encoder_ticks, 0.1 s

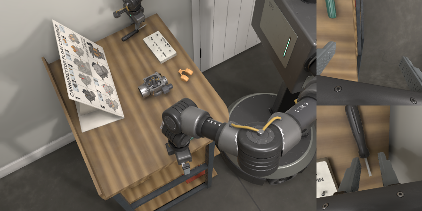R joints 104 45 -127 83 -68 -1 -75, 576 -494 840, 10 -24 -97, 37 -89 26, 31. L joints 108 29 -115 93 -73 15 153, 563 252 909, 0 0 -100, 0 100 0, 110. Torso joints 672. Base. Camera 623 654 1989, -3 -50 -86, -96 26 -12
3233,2561,597,2987,1276,2034,1189,31,3277,2377,735,3106,1221,2218,3787,110,672,0,0,2048

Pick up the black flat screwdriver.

3211,2562,611,2978,1279,2023,1185,31,3278,2376,735,3105,1220,2219,3787,110,671,0,0,2048
